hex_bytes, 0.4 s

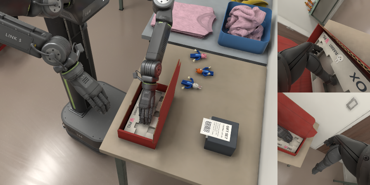R -140 671 498, 0 100 0, 85 0 -53, 81, tips 13 -10 103, 18 89 104, 3 90 105, -11 90 102, -24 88 86. L 31 953 640, 16 98 -8, 35 2 94, 81, tips 13 18 100, 18 -93 103, 3 -94 103, -11 -94 100, -23 -92 83. Base. Camera 1760, 0 79 62, 100 0 0

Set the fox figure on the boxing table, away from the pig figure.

8008008008008008000008008008008008008008008008008008008008008008008007FF5E68008008000008017EC8047FF80D809800800800800800800800800800800800800
